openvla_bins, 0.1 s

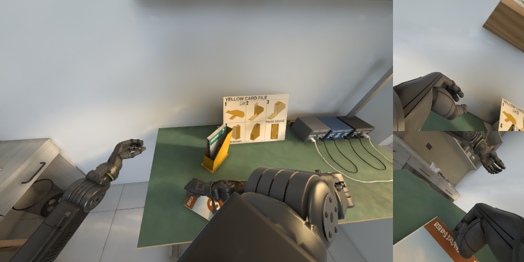R -39 293 616, -42 57 70, -85 -51 -9, 0, tips 18 36 68, 15 37 104, 5 36 62, -9 33 56, -19 32 50. L -207 56 491, 79 -22 57, 54 69 -48, 14, tips 13 -26 104, 18 -53 106, 3 -53 105, -10 -53 102, -23 -55 91. Base. Head -44 42. Camera 643, 0 -74 -67

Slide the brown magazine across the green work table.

128 128 128 128 128 128 0 128 128 128 127 129 128 128 128 128 128 128 128 128 128 128 128 128 128 128 128 128 47 128 128 128 128 128 128 128 128 128 128 128 128 128 128 128 128 128 128 128 128
